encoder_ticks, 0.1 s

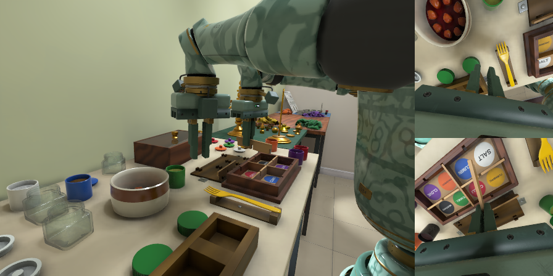R joints 106 21 -93 101 129 -107 -26, 462 -46 116, 0 0 -100, 64 77 0, 4. L joints 101 30 -85 84 130 -118 39, 560 161 135, 0 0 -100, -82 -58 0, 15. Torso joints 275. Base. Camera 464 578 265, 19 -96 -22, -98 -20 3
3252,2282,990,3196,3518,829,1748,4,3202,2394,1085,3006,3530,702,2492,15,275,0,0,2048

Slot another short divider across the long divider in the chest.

3212,2260,1002,3210,3479,832,1680,0,3202,2394,1085,3006,3530,702,2492,15,275,0,0,2048
